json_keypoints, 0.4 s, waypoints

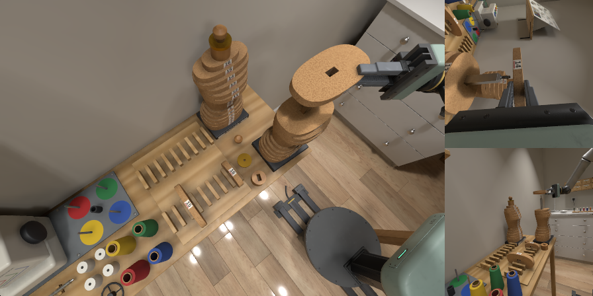R 560 67 415, 62 78 -1, 1 0 100, 19. Base. Camera 505 450 756, 28 -19 -94, -61 -79 -2
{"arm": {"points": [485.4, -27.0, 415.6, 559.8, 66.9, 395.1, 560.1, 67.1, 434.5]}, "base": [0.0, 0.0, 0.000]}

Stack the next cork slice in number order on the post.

{"arm": {"points": [484.1, -27.4, 356.5, 559.3, 66.1, 346.2, 559.3, 66.1, 366.5]}, "base": [0.1, 0.0, 0.000]}
